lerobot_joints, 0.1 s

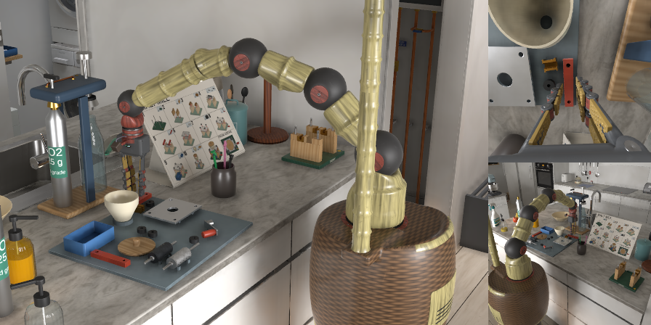R joints -15 43 20 57 0 60 95, 764 192 61, 0 0 -100, 99 16 0, 28. Torso joints 254. Base. Camera -794 1714 990, 56 -75 -36, -80 -60 0
{"j1.pos": -14.6, "j2.pos": 43.1, "j3.pos": 19.7, "j4.pos": 56.9, "j5.pos": 0.1, "j6.pos": 59.8, "j7.pos": 95.3, "grip.pos": 21, "t1.pos": 253.8, "forward.pos": 0.0, "left.pos": 0.0, "turn_left.pos": 0.0}

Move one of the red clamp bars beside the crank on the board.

{"j1.pos": -14.4, "j2.pos": 43.0, "j3.pos": 19.8, "j4.pos": 57.1, "j5.pos": 0.1, "j6.pos": 59.7, "j7.pos": 95.2, "grip.pos": 21, "t1.pos": 253.8, "forward.pos": 0.0, "left.pos": 0.0, "turn_left.pos": 0.0}
